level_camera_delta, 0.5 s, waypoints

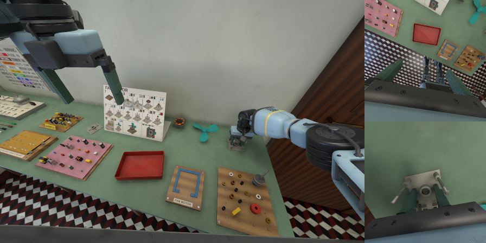R 326 590 456, 0 100 -1, -99 1 16, 41. L -201 143 238, 0 100 0, 100 0 -3, 110. Base. Head 2 42. Camera 607, 0 67 74, 100 0 0

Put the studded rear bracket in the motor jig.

R500495500500500500480 L500500500 B500500500
